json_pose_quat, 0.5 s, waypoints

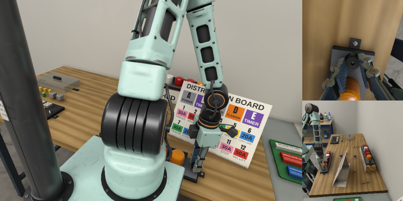R 275 -133 48, -1 1 -100, -91 -42 0, 24. Base. Camera -225 -112 558, 82 28 -49, 36 -93 8
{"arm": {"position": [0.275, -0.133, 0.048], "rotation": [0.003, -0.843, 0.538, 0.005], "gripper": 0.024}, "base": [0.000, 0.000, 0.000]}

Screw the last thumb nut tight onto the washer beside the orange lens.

{"arm": {"position": [0.278, -0.131, 0.049], "rotation": [-0.001, -0.646, 0.763, 0.006], "gripper": 0.018}}
